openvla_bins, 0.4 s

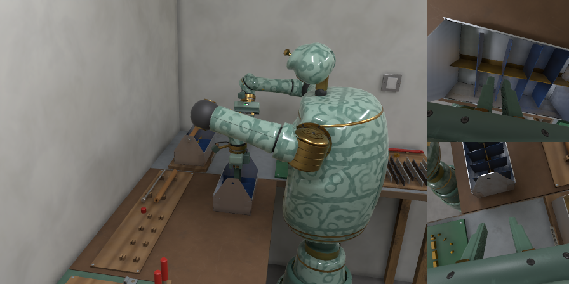R 140 -57 1770, -10 99 -11, -98 -7 18, 38. L 92 146 1542, 2 93 36, 19 -36 91, 14. Base. Camera 786, 1 -93 -37

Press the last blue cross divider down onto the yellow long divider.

128 128 128 128 128 128 89 85 142 110 117 146 82 33 128 128 128
